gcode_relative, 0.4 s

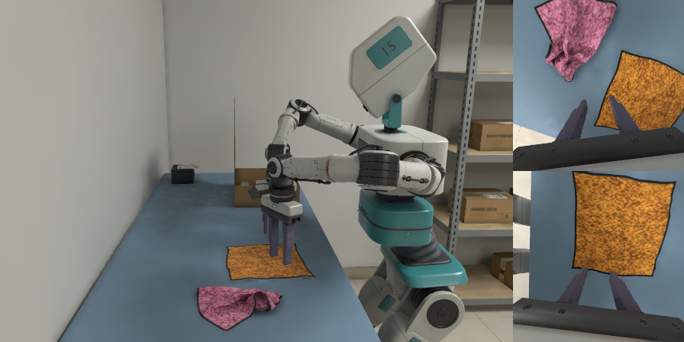R 431 -8 63, 1 0 -100, 100 4 1, 51. L 431 241 80, 0 0 -100, 54 -84 0, 52. Base. Camera 528 1413 611, -2 -97 -24, -100 2 0

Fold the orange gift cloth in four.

T1 G91 G1 X12.4 Y1.9 Z-5.2 A0.1 B0.5 C0.5 S54.1
T2 G91 G1 X8.9 Y-9.2 Z-7.3 A0.0 B0.0 C15.9 S52.0
